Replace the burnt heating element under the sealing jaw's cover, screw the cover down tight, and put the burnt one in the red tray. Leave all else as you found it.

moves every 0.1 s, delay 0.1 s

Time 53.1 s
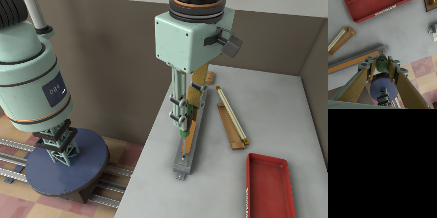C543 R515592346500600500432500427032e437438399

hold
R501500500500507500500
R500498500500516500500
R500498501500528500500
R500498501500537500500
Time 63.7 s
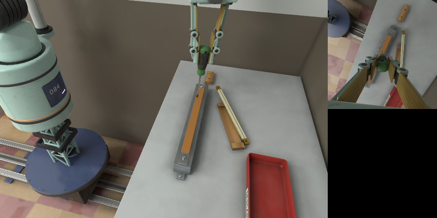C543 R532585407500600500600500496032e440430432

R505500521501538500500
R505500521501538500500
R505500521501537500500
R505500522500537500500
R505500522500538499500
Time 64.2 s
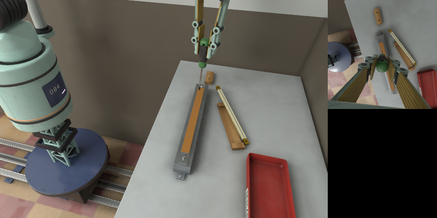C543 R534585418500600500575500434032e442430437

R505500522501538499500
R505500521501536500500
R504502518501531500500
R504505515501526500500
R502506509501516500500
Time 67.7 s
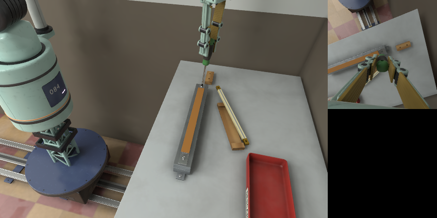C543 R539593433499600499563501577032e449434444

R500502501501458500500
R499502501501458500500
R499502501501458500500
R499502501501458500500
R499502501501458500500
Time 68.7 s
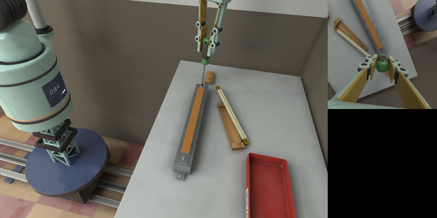C543 R538593433501600500422501562032e447433444

R499502499500458501500
R499502499500459501500
R499502499500458501500
R499502498500458500500
R499502498500459500500
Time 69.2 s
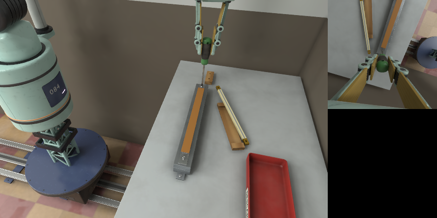C543 R538593433500600500400500499032e447433444

R500502498499459500500
R500502499499458500500
R501502499499458500500
R501502498499458500500
R501502498500460499500
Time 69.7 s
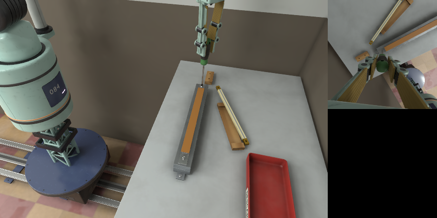C543 R538593432500600500427500431032e447433444

R501502499500467499500
R501502499500475500500
R501502500499486500500
hold
hold
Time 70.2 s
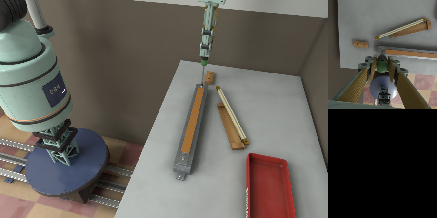C543 R538593432499600500471500404032e448434443

hold
R500500500500507500500
R499498500500515500500
R499498500500527499500
R499498501500537500500
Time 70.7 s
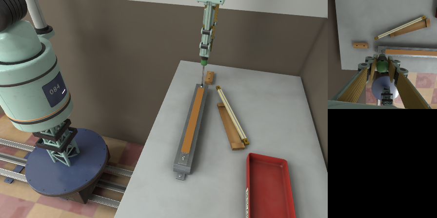C543 R538593432500600500458500409032e447433444

R500499501500542500500
R500499502500542501500
R500499501500542500500
R500500501500542500500
R500500501500542500500
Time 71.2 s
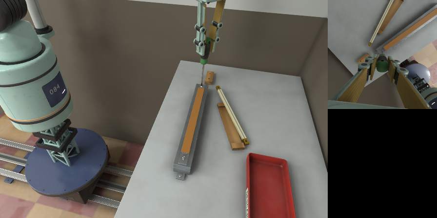C543 R538592432500600500407500462032e447433444

R501500502500542500500
R501500502500542500500
R501500501500543500500
R501500501500543500500
R501500501500543500500
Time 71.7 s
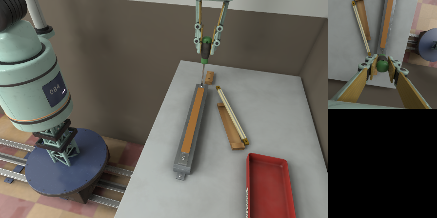C543 R538592433500600500407500538032e447433444

R501500501500542500500
R501500500501542500500
R501500500501543500500
R502500500501543500500
R501500500500543500500
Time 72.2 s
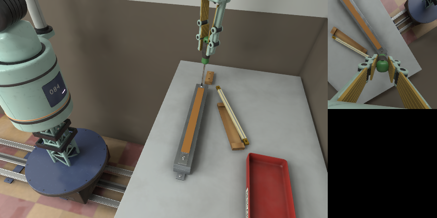C543 R539592433500600500453500588032e448433444

R501500500500542500500
R501500499501542500500
R501500499501542500500
R501500499500543500500
R501500499500543500500
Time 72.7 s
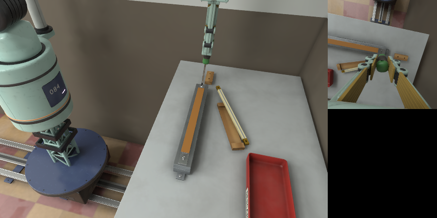C543 R539592433500600501528500596032e448434444

R501500499500542500500
R500500498500543500500
R500500499500543500500
R500500499500543500500
R500500499500542500500
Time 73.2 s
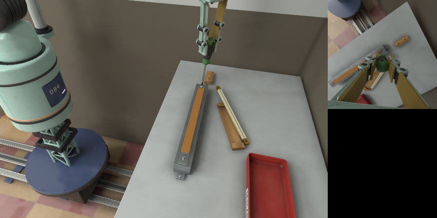C543 R539592432500600500587500549032e448434444

R500500499500542500500
R499500499499542500500
R499500498499541500500
R499500499500534500500
R500500499500524500500
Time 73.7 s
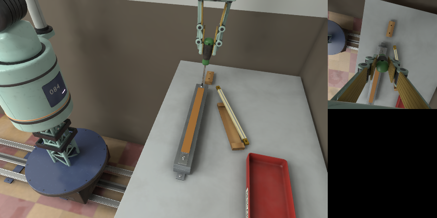C543 R539592432500600500597500475032e448434444

R500502500500508500500
R500503501500494500500
R501503501500478500500
R501501501500467499500
R501501501501461499500
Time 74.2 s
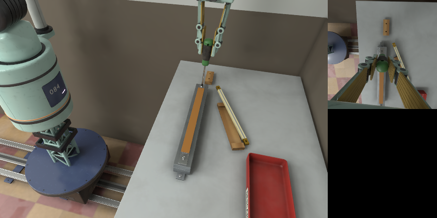C543 R539593432499600499597500475032e449434444

R501501501501459499500
R501501501501459500500
R501501502500459500500
R500501502500460499500
R500501502501460499500
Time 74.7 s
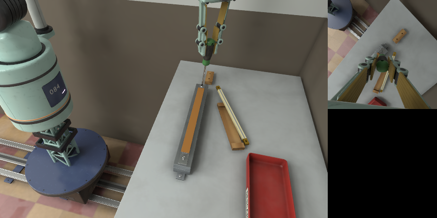C543 R540593432499600500592501539032e449434444

R500501501501460500500
R500501501501460500500
R499501501501460499500
R499501501501459499500
R500501501501459500500
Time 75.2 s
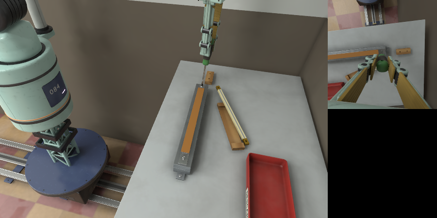C543 R539593433500600500543501591032e448434444

R500501502500460500500
R499501501501460500500
R498501501501460499500
R499501500501460500500
R499501501501460500500
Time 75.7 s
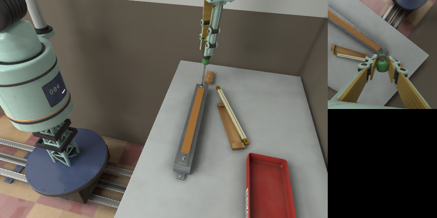C543 R539593433500600499471501596032e448433445

R499501500501460501500
R498501500501460500500
R498501500501460500500
R498501500500460501500
R499501499500460501500
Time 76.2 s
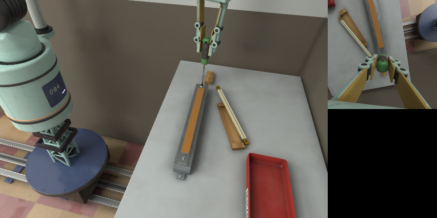C543 R538593433501600500414501552032e447433444

R499501499500460501500
R499501498500460501500
R500501498500460501500
R500501498500460501500
R499501499499460500500
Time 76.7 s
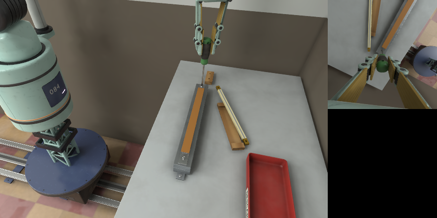C543 R538593433500600501402500481032e447433444

R500501499499459500500
R500501499499460500500
R501501498500460500500
R500501498500461500500
R501501499499468500500
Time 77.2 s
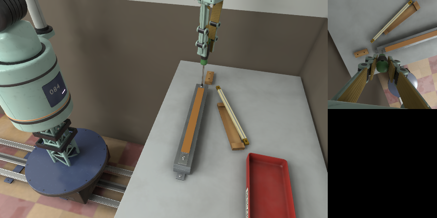C543 R538593432500600501439500421032e447433443

R501501500499476500500
R501501500499487499500
hold
R501501500500500500500
hold
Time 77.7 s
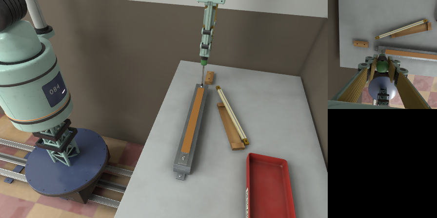C543 R538593432500600500472500404032e447433443

hold
R500500500500507500500
R500498500500516500500
R499498500500528500500
R499498501500537500500
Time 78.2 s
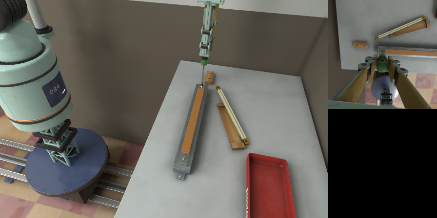C543 R538592432500600500458500409032e447433443

R500499502500542500500
R500499502500542500500
R500500501500542500500
R500500501500542500500
R500500501500543500500
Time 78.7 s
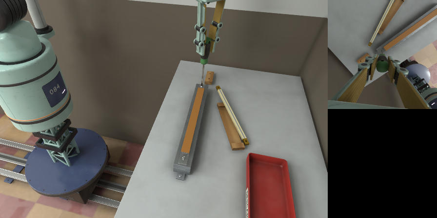C543 R538592432500600500407500462032e447433444

R500499502500543500500
R501499502500542500500
R501500501500542500500
R501500501500543500500
R501500501500543500500
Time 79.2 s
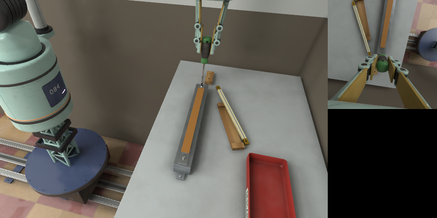C543 R538592433500600500405500530032e447433444

R501500501500542500500
R502500500500542500500
R502500500501543500500
R502500500501543500500
R501500500501542500500
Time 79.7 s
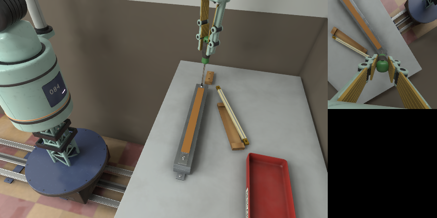C543 R539592434500600500453500588032e447433445

R501500500500542500500
R501500499500542500500
R501500499501543500500
R501500499501543500500
R501500499500543500500
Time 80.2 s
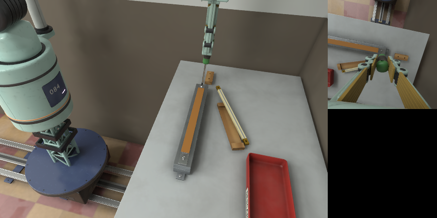C543 R539592433500600500528500596032e448434444

R501500499500543500500
R500500499500542500500
R500500498500542500500
R500500499500542500500
R500500498500543500500
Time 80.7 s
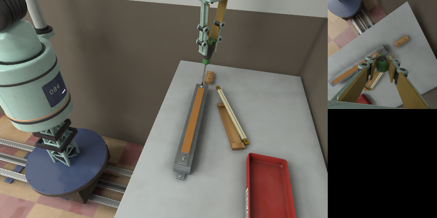C543 R540592432500600500591500542032e448434444

R499500499500543500500
R499500499500543499500
R499500499500541499500
R500500499500533500500
R500500499500523500500
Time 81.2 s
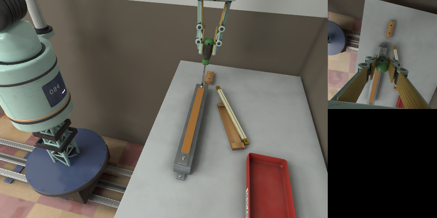C543 R539592432500600500597500474032e448433444

R500502500500508500500
R500503500500494499500
R501503501500478500500
R501501501500467500500
R501501501500461500500
